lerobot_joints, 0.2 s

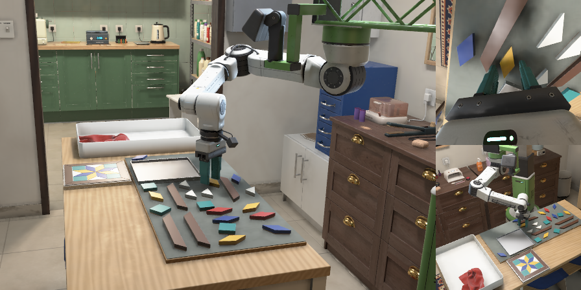R joints -3 94 -107 109 -92 73 -77, 557 336 33, 0 0 -100, -16 99 0, 46. Torso joints 387. Base. Camera -450 1380 565, 66 -70 -28, -72 -69 2
{"j1.pos": -3.0, "j2.pos": 93.8, "j3.pos": -107.0, "j4.pos": 109.1, "j5.pos": -92.1, "j6.pos": 72.9, "j7.pos": -77.5, "grip.pos": 49, "t1.pos": 387.1, "forward.pos": 0.0, "left.pos": 0.0, "turn_left.pos": 0.0}

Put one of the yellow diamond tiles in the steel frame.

{"j1.pos": -3.1, "j2.pos": 93.3, "j3.pos": -107.4, "j4.pos": 108.8, "j5.pos": -92.6, "j6.pos": 72.5, "j7.pos": -77.5, "grip.pos": 49, "t1.pos": 387.1, "forward.pos": 0.0, "left.pos": 0.0, "turn_left.pos": 0.0}
